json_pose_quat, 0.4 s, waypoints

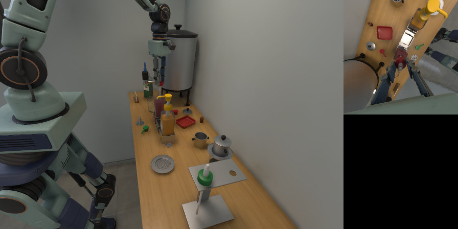R 428 272 250, 0 0 -100, -64 -77 0, 34. Base. Camera 380 -491 510, 13 85 -52, 99 -13 4
{"arm": {"position": [0.428, 0.272, 0.250], "rotation": [0.001, 0.941, -0.339, 0.002], "gripper": 0.034}, "base": [0.000, 0.000, 0.000]}

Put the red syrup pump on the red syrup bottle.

{"arm": {"position": [0.428, 0.273, 0.229], "gripper": 0.021}}
